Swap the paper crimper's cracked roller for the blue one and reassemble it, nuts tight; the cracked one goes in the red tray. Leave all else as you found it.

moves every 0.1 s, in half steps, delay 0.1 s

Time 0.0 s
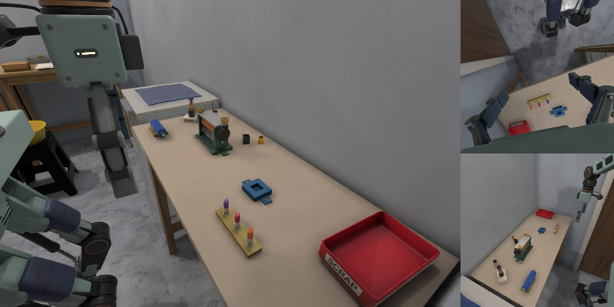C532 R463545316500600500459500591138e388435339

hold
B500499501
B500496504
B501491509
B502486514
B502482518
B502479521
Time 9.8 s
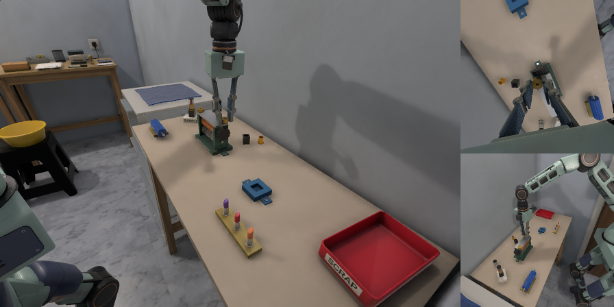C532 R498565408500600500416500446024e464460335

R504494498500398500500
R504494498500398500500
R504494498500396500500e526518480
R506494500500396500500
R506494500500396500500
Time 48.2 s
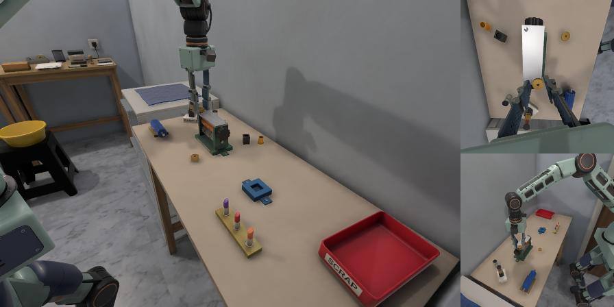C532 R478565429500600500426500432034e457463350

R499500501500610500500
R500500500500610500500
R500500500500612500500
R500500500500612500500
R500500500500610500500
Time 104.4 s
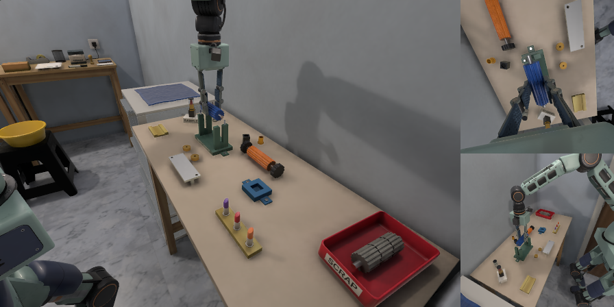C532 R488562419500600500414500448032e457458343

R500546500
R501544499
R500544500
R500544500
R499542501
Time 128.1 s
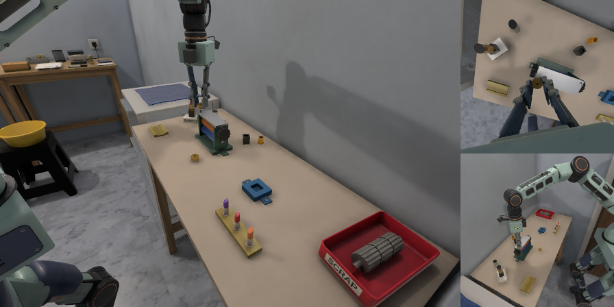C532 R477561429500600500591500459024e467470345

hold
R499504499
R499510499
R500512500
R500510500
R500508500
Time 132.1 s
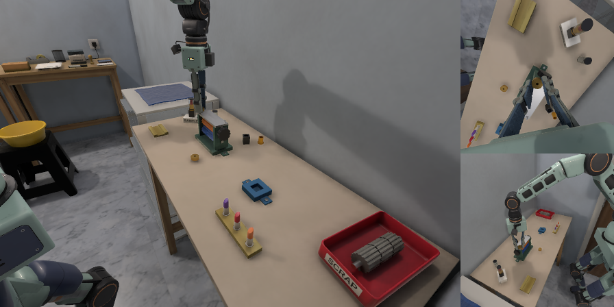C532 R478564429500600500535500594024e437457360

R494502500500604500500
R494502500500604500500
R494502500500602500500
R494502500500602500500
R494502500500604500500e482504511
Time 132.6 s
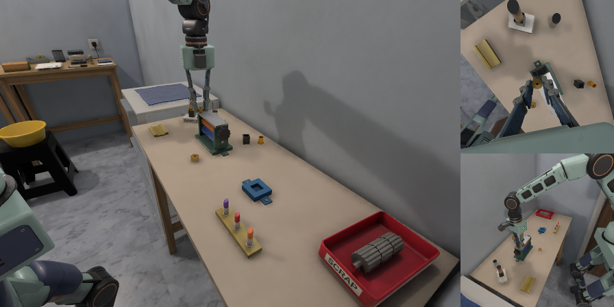C532 R478564429500600500597500523024e430457364

R494502500500596500500
R496502502500560500500
hold
R496502502501502501500
hold
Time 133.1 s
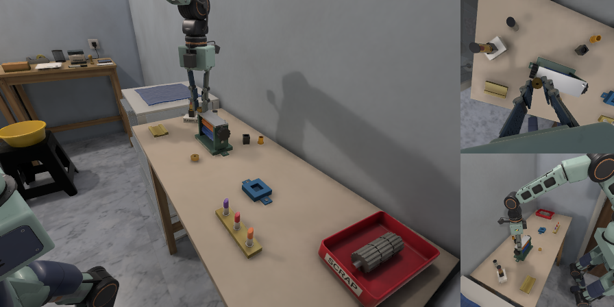C532 R478564429501600500591499458024e427458366

hold
R496502502499498501510
hold
hold
R500502497
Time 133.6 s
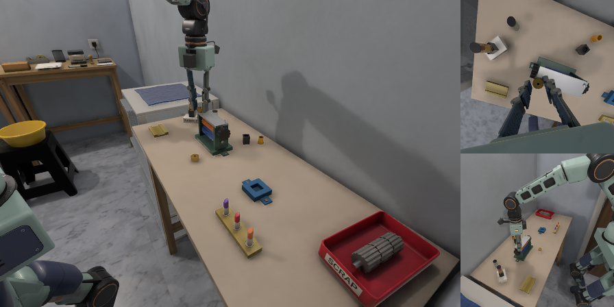C532 R477564429500600499591500458035e427458367

R500502497500492500500
R500500500500454500500
R501500501501412501500
R503500500503392500500
R501498499501390499500
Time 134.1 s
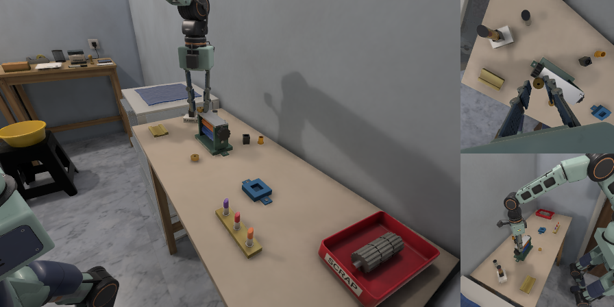C532 R477565429500600500600500502034e430457364

R500498500500390500500
R500500500500390500500
R500502500500390500500
R500500500500390500500
R500500500500388500500
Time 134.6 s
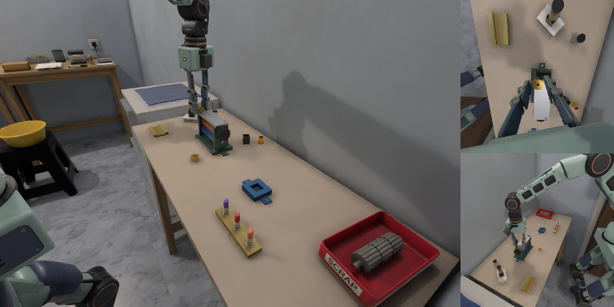C532 R477565429500600500558500582034e435457361

R500500500501390501500
R500500500501390501500e532502483
R501500501500390500500
R501500501500390500500
R500500500500390500500
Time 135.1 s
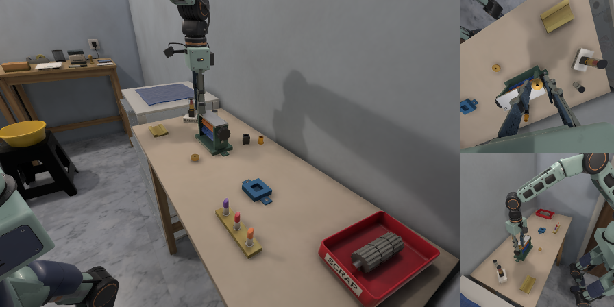C532 R477565429500600500449500586034e444458356

R501500499500390500500
R500500500500390500500
R500500500500388500500
R500500500500388500500e530510484
R500500500500390500500
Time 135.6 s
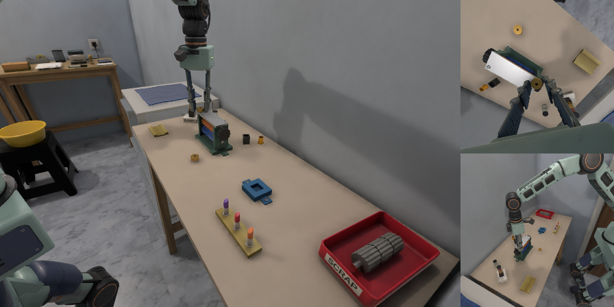C532 R477565429500600500400500509034e449459354

R500500500500392500500
R500500500500390500500
R500500500500390500500
R500500500500390500500
R500502500500390500500
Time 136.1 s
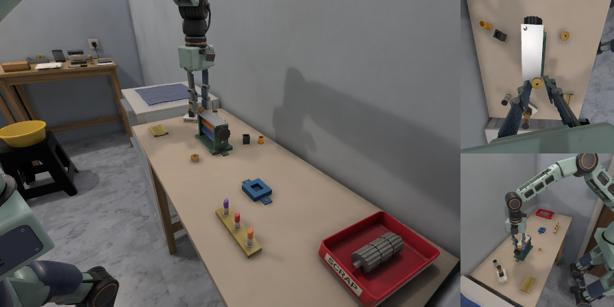C532 R477565429500600500442500418034e456462350

R500500500500390500500e530518484
R500500500500388500500
R503500500500390500500
R500500500500390500500
R500500500500390500500
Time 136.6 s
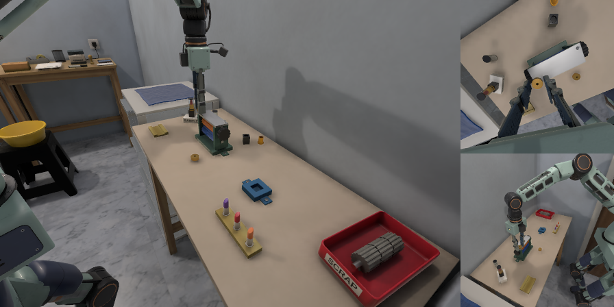C532 R477565429500600500552500415034e465468346

R500502500500400500500
R500500500500436500500
R500500500500478500500
hold
hold
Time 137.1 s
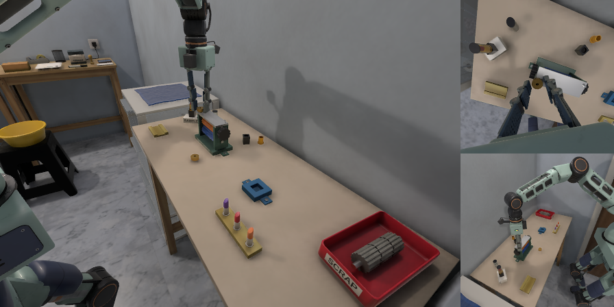C532 R477565429500600500591500458034e468470345

R500500500500500500475
hold
hold
hold
hold
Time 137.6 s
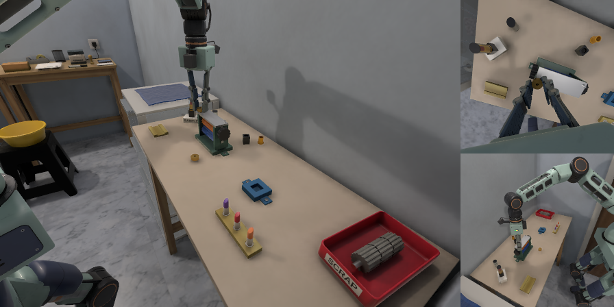C532 R477565429500600500591500459024e468470345

hold
R500500500500508500500
R500500500500546500500e494496500
R499500499500588500500
R499500499500606500500
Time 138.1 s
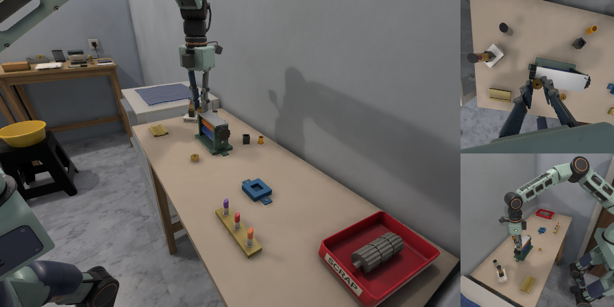C532 R477565429500600500579500438024e467470345

R497500500500610500500
R497500500500612500500
R497500500501610501500
R497500500501610501500
R497500500501612501500e479484508
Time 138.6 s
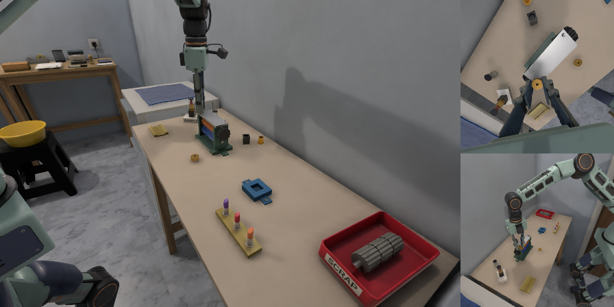C532 R477565429500600500486500401024e460464348

R497500500500610500500
R497500500500610500500
R496500502500610500500
R496500502500610500500
R496500502500612500500
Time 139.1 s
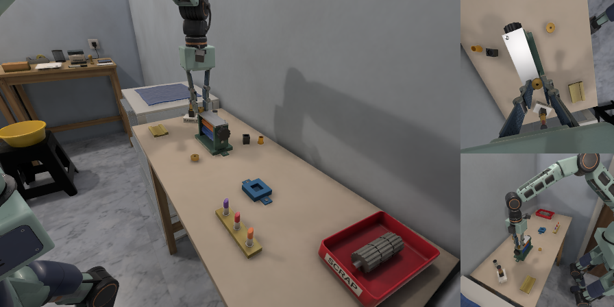C532 R477565429500600499404500473024e452460352

R496500502500610500500
R496500502500610500500
R496500502500610500500
R496500502500610500500e481494510
R496500502500610500500
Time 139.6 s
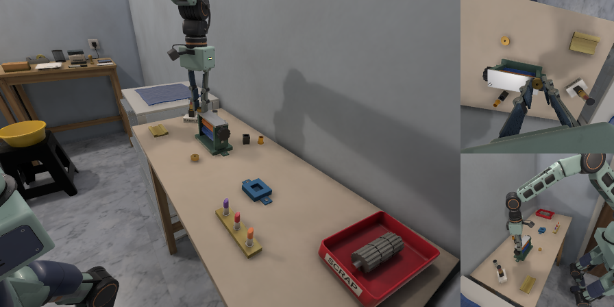C532 R477565429500600500422500562024e446458355

R497502500500610500500
R497502500500610500500
R497502500500612500500
R497502500500610500500
R497502500500610500500
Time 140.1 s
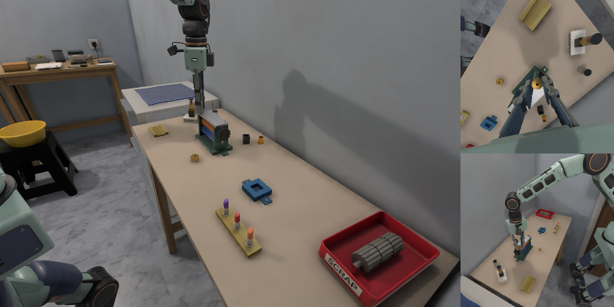C532 R477565429500600500515500599024e440457359

R497502500500610500500
R497502500500610500500
R497502500500610500500
R496502499499612501500
R496502499499612501500
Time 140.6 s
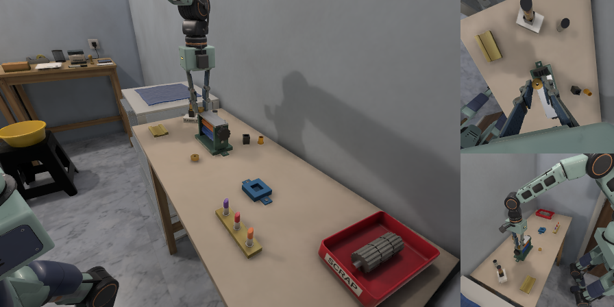C532 R477564429500600500593500537024e432457363

R496502499499610501500
R496502499499602501500
R496502499499564501500
R496502499499524501500
Re507500495
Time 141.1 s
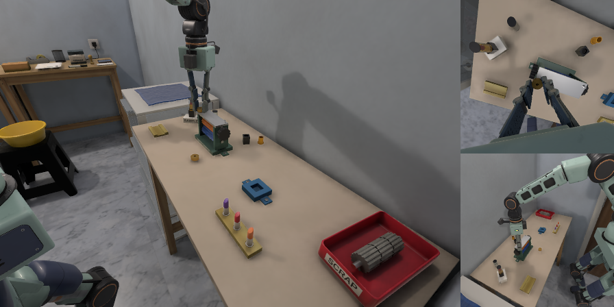C532 R478564429501600500591499459024e426458367

hold
hold
R496502499499498501510
hold
hold
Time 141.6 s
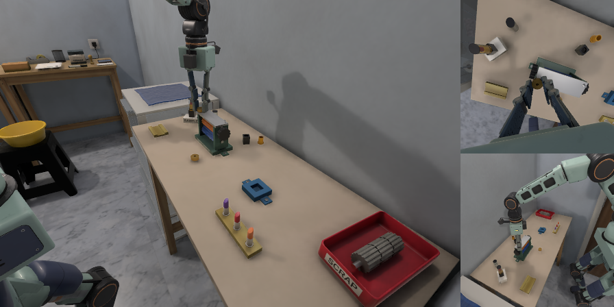C532 R477564429500600500591500457027e427458366

hold
R501500499500492500500
R500500500500452500500
R500500500500412500500
R500500500501394501500
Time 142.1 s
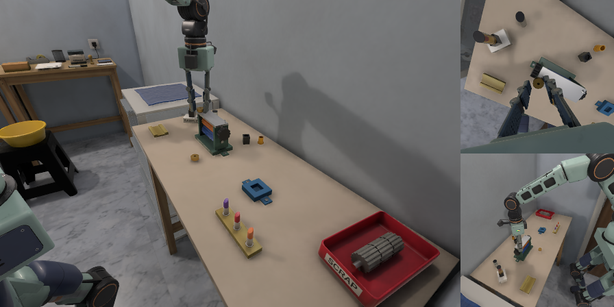C532 R477565429500600500598500481034e428458366

R500500500501388501500
R501500499501390499500
R501500501501390499500
R500498500500388500500
R500500500500390500500
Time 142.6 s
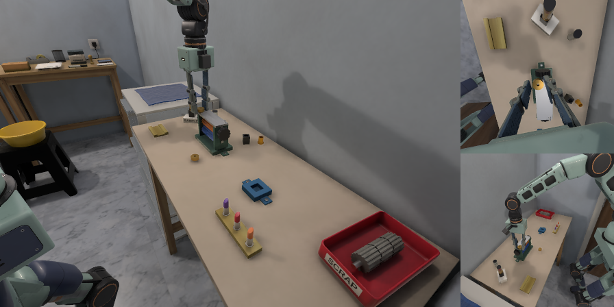C532 R477565429500600500566500575034e434457362

R500500500500390500500
R500500500500390500500
R500500500500388500500
R500500500500390500500e532504483
R500500500500390500500
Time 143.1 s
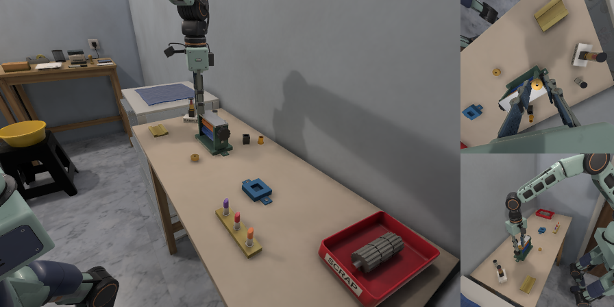C532 R477565429500600500467500594034e440457358

R503500500500390500500
R500500500500388500500
R500500500500390500500
R500500500500390500500
R500500500500390500500
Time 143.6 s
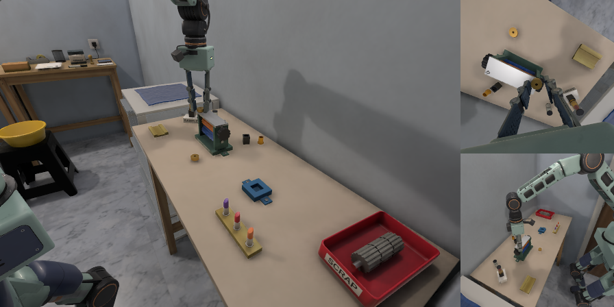C532 R477565429500600500402500519034e448458354

R500500500500390500500
R501500499500390500500
R501500501500390500500e532514485
R500500500500390500500
R500500500500388500500
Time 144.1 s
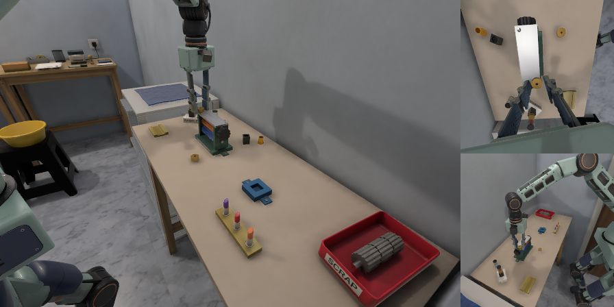C532 R477565429500600500434500425034e455461351

R500502500500388500500
R501500501501390499500
R500500500501390499500
R500500500500390500500
R501502499499390499500e529526488
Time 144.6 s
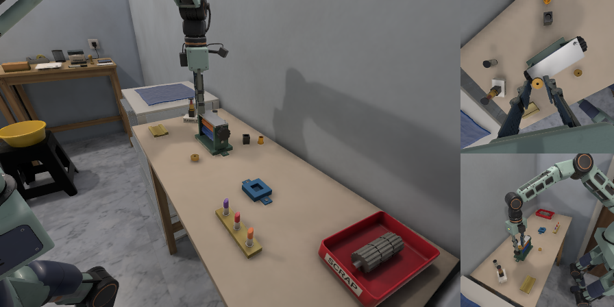C532 R477565429500600500542500409034e463466347

R503500500500390500500
R500500500500398500500
R500500500500436500500
hold
R500500500
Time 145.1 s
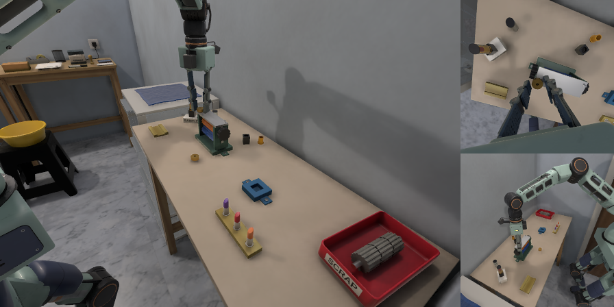C532 R477565429500600500591500458034e468471345

hold
R500500500500500500475
R500500500
hold
hold
hold
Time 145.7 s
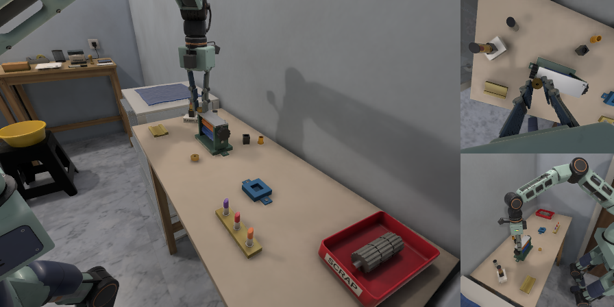C532 R477565429500600500591500458025e468471345

hold
R500500500500508500500
R500500500500546500500
R500500500500588500500
R500500500500606500500
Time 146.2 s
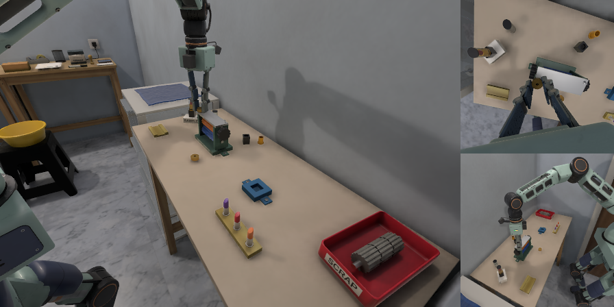C532 R477565429500600500584500445024e467470345

R499500501500610500500
R499500501500612500500
R499500501500610500500e479484508
R499500501501610501500
R499500501501612501500
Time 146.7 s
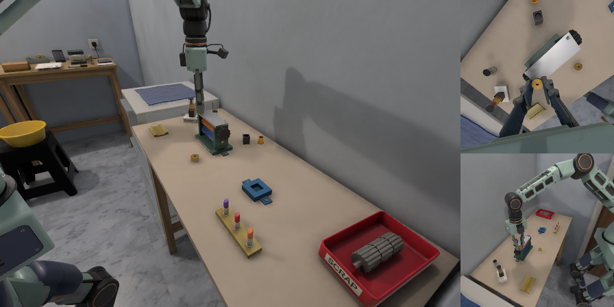C532 R477565429500600500486500401024e459464349

R497500500500612500500
R497500500500610500500
R497500500500610500500
R497500500500610500500
R497500500500612500500
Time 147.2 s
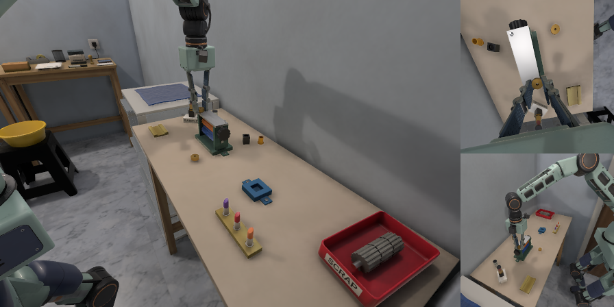C532 R477565429500600500412500453024e453460352

R497500500500610500500
R497500500500612500500e478494510
R497500500500610500500
R497500500500610500500
R497500500500612500500
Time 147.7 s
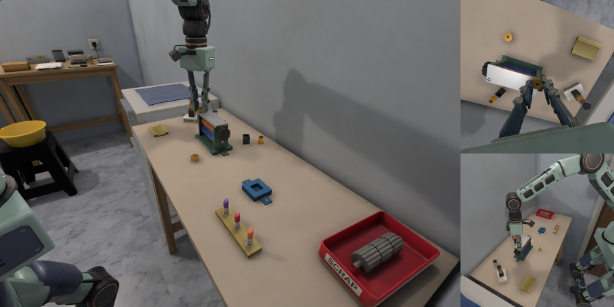C532 R477565429500600500415500553024e447458355

R497502500500610500500
R497502500500610500500
R497502500500612500500
R497502500500612500500
R497502500500610500500
